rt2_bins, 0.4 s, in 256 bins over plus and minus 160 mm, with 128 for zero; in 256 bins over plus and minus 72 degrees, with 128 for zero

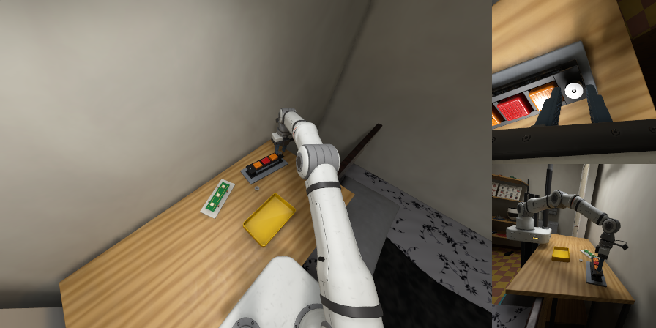R 582 532 971, 0 -1 -100, 89 -46 1, 33. Base. Head 45 50. Camera -21 205 1633, 46 45 -77, 71 -71 0

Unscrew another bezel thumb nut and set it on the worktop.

0 128 128 123 128 128 128 223 128 128 128 128 128
